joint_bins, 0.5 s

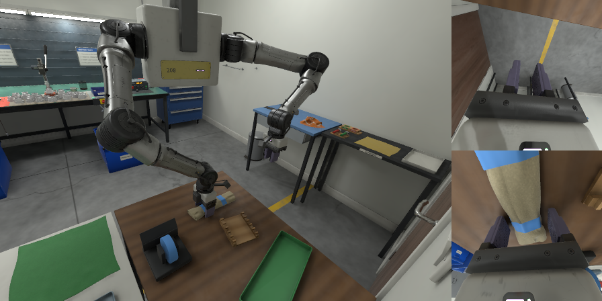R joints 57 11 -120 82 56 -55 -9, 366 -24 17, 0 0 -100, 99 17 0, 70. L joints 83 56 -124 119 64 -59 -10, 379 280 209, 0 0 -100, -99 -14 0, 25. Torso joints 569. Base. Camera 938 -286 644, -75 45 -48, 47 88 8

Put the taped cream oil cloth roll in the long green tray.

133 130 130 139 129 121 132 194 128 128 128 128 128 128 128 68 128 128 128 128
